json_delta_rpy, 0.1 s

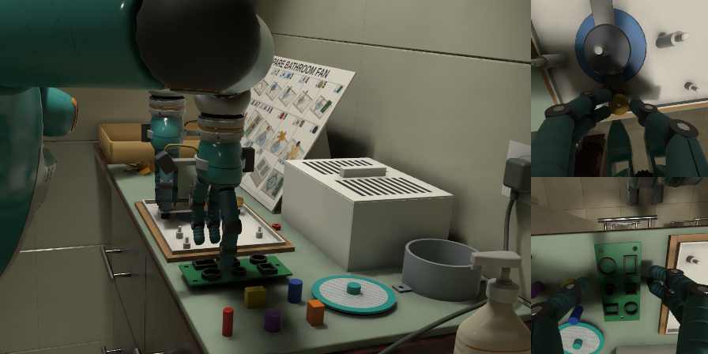R 355 -225 64, 0 0 -100, -1 100 0, 73, tips 0 -46 145, 12 45 147, -12 45 147. L 341 32 52, 1 0 -100, -21 -98 0, 21, tips 0 21 146, 12 -17 147, -12 -18 146. Base. Camera 128 -963 362, 36 90 -25, 93 -35 6

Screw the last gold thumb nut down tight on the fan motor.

{"right": {"grip": 0.59}, "left": {"position": {"x": 0.7, "y": 0.0, "z": -0.5}, "rotation": {"roll": -0.5, "pitch": 0.0, "yaw": 11.1}, "grip": 0.20, "index": {"index_x": 0.0, "index_y": -1.2, "index_z": 0.0}}}
